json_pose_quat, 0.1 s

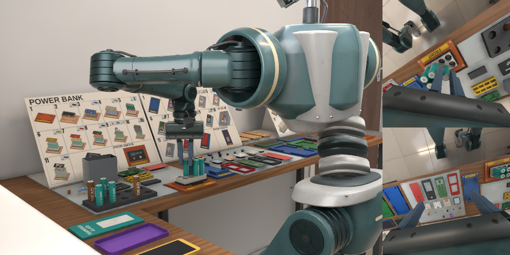R 347 -140 217, 0 0 -100, 0 100 0, 110. L 360 137 72, 0 0 -100, 71 71 0, 17. Base. Camera -625 949 402, 75 -64 -17, -65 -76 -2
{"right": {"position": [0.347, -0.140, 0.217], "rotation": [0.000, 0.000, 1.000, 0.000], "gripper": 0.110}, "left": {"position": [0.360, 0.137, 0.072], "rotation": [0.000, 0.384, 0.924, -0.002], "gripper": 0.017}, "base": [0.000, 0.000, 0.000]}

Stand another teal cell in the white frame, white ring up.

{"left": {"gripper": 0.027}}
